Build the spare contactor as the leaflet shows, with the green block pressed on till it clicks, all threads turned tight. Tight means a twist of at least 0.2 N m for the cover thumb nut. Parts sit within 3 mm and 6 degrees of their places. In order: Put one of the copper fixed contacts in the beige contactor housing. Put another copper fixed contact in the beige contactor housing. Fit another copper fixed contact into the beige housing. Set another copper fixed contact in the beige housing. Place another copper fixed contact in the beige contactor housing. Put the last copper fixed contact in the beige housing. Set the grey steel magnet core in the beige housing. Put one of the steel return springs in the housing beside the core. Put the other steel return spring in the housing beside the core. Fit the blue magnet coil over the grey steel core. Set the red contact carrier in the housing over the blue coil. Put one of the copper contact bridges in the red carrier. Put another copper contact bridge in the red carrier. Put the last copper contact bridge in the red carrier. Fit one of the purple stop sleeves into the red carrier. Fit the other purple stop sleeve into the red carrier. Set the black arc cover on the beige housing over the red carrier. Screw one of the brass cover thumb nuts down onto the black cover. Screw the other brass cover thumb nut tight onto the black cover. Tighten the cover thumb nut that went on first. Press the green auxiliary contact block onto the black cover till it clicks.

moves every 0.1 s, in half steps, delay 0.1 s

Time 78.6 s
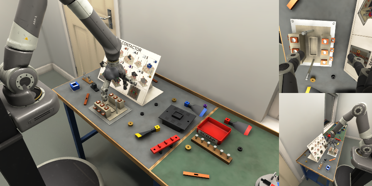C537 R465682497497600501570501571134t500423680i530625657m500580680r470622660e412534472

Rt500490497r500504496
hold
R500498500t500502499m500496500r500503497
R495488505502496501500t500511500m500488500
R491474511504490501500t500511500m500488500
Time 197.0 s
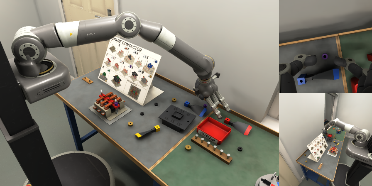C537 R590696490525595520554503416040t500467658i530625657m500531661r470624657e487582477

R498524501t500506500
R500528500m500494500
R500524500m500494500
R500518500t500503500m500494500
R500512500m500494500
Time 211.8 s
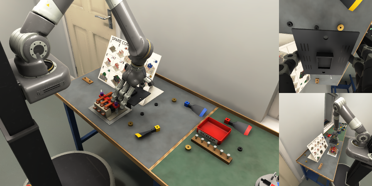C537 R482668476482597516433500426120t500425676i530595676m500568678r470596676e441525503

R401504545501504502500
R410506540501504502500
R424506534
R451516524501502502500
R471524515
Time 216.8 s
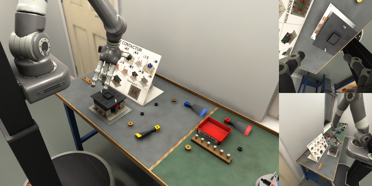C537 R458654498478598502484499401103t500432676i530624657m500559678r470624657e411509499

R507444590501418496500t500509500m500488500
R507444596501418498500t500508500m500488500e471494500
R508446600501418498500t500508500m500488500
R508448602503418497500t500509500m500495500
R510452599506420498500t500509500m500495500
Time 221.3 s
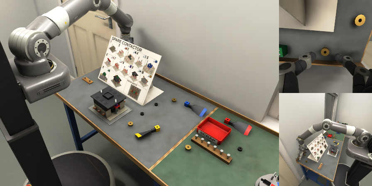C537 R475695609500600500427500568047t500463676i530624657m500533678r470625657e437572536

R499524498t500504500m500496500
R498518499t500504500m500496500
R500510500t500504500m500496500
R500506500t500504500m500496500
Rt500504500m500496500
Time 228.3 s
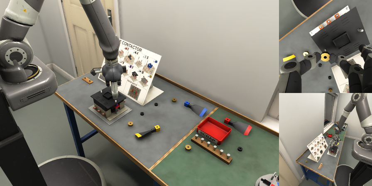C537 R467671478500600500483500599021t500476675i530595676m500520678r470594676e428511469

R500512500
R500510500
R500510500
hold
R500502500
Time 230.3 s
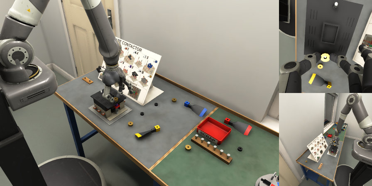C537 R467677478500600500568500573021t500476675i530595676m500520677r470594676e431516477

R500504500498604501500
R499502498500604500500
R498504499500604500500
R498504499500604500500
R498502499498604501500
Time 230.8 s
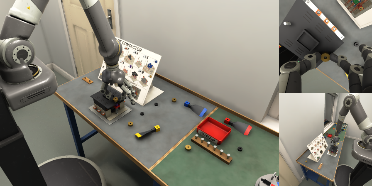C537 R467677478500600500599500483021t500477675i530595676m500520678r470594676e425519489

R496502499500604500500
R496504499500604500500
R496502499501604502500t500509498m500485495e476532553
R496502501501604502500
R496504501500604500500
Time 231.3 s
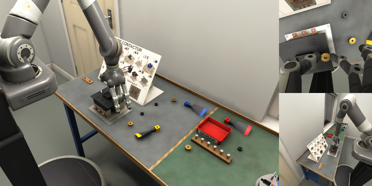C537 R467677477500600500540500408021t500477675i530595676m500521678r470594676e419525502

R496504501500604500500
R496504501500604500500
R496504501500604500500
R494502502500604500500
R495504504501604502500
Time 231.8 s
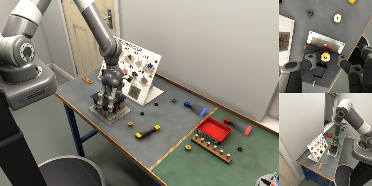C537 R467677477500600500445500417021t500477675i530595676m500521678r470594676e412534513

R497504503501604502500
R497502503500602500500
R497502505500602500500e473546537
R497504505500596500500
R499504504500560500500
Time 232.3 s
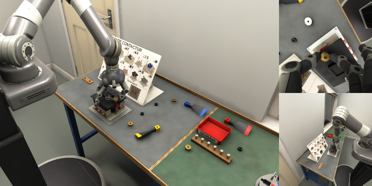C537 R467677477500600500400500499021t500477676i530595676m500520678r470594676e406545523

R499502504
hold
hold
R499502504500502500500t500505498m500492497
R499500504500500500500t500501500m500499500
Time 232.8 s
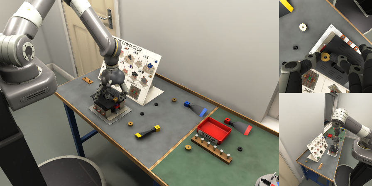C537 R467677477500600500401500517021t500476676i530595676m500520678r470594676e404548525

R499496504500488500500t500499500m500501500
R499490504502472501500t500497500m500503500
R499484502501438502500t500496500m500504500
R500482500500406500500i500502499r500502499
R500488500500394500500t500498500i500515492m500503500r500516492
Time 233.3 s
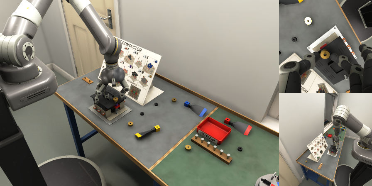C537 R467675478500600500402499481028t500473676i530595676m500524678r470594676e405543522

R499496498500394500500i500522487r500519490
R502500499500394500500i500522486r500522487
R500500500500392500500i500514490r500516489
R500500500500390500500i500508493r500510492
R500500500500390500500i500505496r500505496
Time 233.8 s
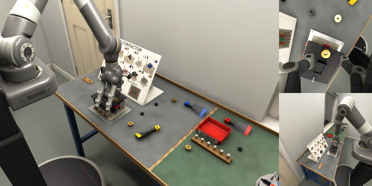C537 R467674478500600499466500406031t500472676i530621661m500526678r470621661e410530511

R500500500501390502500i500504496r500503497
R499498498501390502500
R499498498500390500500i500505496e524472452
R500500500502390499500
R500500500500390500500i500503497
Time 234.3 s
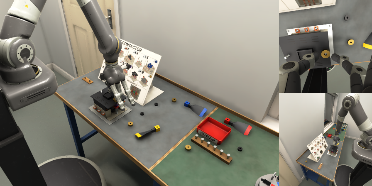C537 R467674477500600500567500425031t500472676i530623658m500526678r470625657e418521497

R499500498500390500500
R500500500501390502500
R500500500501392502500
R500500500500392500500
R499500498500390500500e517490464
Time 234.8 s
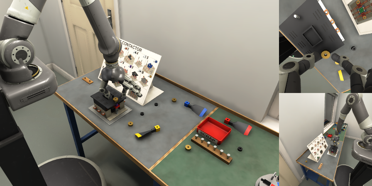C537 R467674477500600500597500522031t500472676i530625657m500526678r470625657e425515484

R499498498500390500500
R500500500500390500500
R500506500501392502500
R502512499501394502500
R502514499500410500500
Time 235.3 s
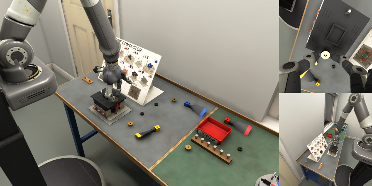C537 R467675477500600500517500599031t500472676i530625657m500526678r470625657e432514471

R500516500500430500500
R498510501500460500500
R500504500
R499500498500500500500
hold
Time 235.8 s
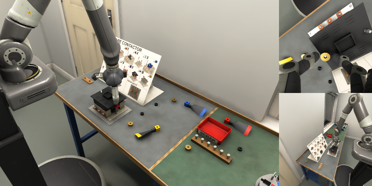C537 R467677477500600500483500599031t500472676i530625657m500526678r470625657e435515469

Rt500504500m500497500
Rt500505500m500495500
R499500498500502500500t500505500
R499500498500504500500t500505500m500495500
R499500498500508500500t500501499m500497499
R500500500500530500500t500505498i500496504m500491497r500496504
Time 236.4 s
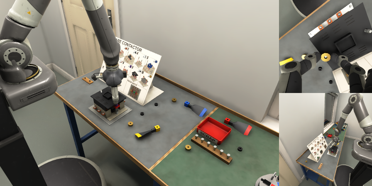C537 R467677477500600500485500599023t500477676i530625657m500523678r470625657e435515469

R500500500500558500500t500508497i500493506m500485495r500493506
R500500500500580500500t500509497i500493506m500484494r500493506e487502529
R499500498500596500500t500510497i500492506m500484494r500492506
R499498498500602500500i500492506r500492506
R499498498500602500500t500509497i500492506r500492506
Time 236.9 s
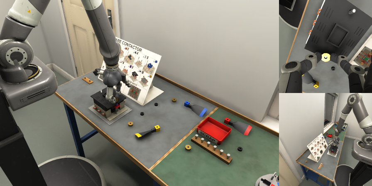C537 R466677477500600500552500585020t500478675i530616664m500521678r470616664e432516475

R499500498500602500500i500492505m500483494r500492505
R499500498498602501500i500492505r500492505
R499498498498602501500i500492505r500492505e476512548
R499498498499602498500i500492505r500492505
R499500496499602498500
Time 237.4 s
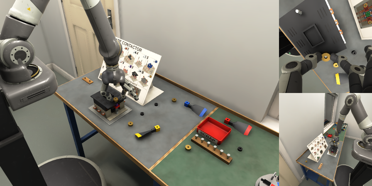C537 R467677477500600500600500503020t500478675i530604672m500521678r470604672e426518486

R499500496500602500500
R499500496500600500500
R499498496498602501500e474524553
R497498497498602501500
R497500497500602500500
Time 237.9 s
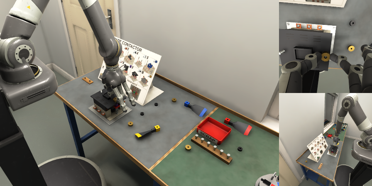C537 R467677477500600500565500424020t500478676i530599675m500520678r470599675e422522497

R497500497500602500500
R497498497500602500500
R496498499500602500500e472534548
R496500499500602500500
R496500499499600502500
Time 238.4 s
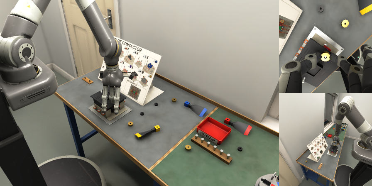C537 R467677477500600500472500404020t500477676i530599675m500520678r470599675e415530509

R496498499501600502500
R496498499500602500500
R496500499498602501500
R498500501498602501500
R498498501500596500500
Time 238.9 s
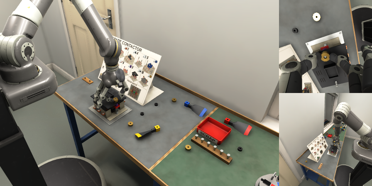C537 R467677477500600500402500479020t500477676i530599675m500520678r470599675e407543521

R498498501500562500500
R498498501500522500500
hold
hold
Rt500506498m500492497
